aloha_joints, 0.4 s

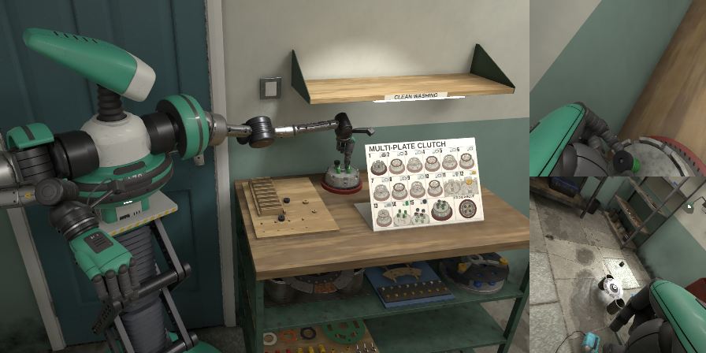R joints 112 71 -98 124 69 -63 48, 485 -202 278, 13 2 -99, 97 21 13, 5, tips 15 32 125, 16 61 126, 7 43 74, -10 40 66, -21 39 59. L joints 0 69 41 37 17 -72 58, 136 903 103, -1 -1 -100, 46 -89 0, 12, tips 15 -26 124, 15 -63 126, 6 -44 74, -10 -40 66, -21 -39 60. Torso joints 314. Base. Camera 1076 -389 801, -67 59 -44, 66 75 0
[-0.008, 1.210, 0.723, 0.638, 0.299, -1.265, 1.015, 0.13, 0.015, -0.026, 0.124, 0.015, -0.063, 0.126, 0.006, -0.044, 0.074, -0.010, -0.040, 0.066, -0.021, -0.039, 0.060, 1.961, 1.240, -1.702, 2.173, 1.206, -1.094, 0.831, 0.05, 0.015, 0.032, 0.125, 0.016, 0.061, 0.126, 0.007, 0.043, 0.074, -0.010, 0.040, 0.066, -0.021, 0.039, 0.059, 0.314, 0.000, 0.000, 0.000]

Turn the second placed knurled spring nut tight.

[-0.274, 1.080, 1.164, 0.796, 0.597, -1.082, 0.145, 0.00, 0.016, -0.044, 0.119, 0.018, -0.045, 0.119, 0.006, -0.044, 0.071, -0.010, -0.040, 0.063, -0.021, -0.039, 0.057, 1.960, 1.241, -1.703, 2.172, 1.207, -1.093, 0.829, 0.05, 0.015, 0.033, 0.125, 0.016, 0.061, 0.126, 0.006, 0.043, 0.074, -0.010, 0.040, 0.066, -0.021, 0.039, 0.059, 0.314, 0.000, 0.000, 0.000]
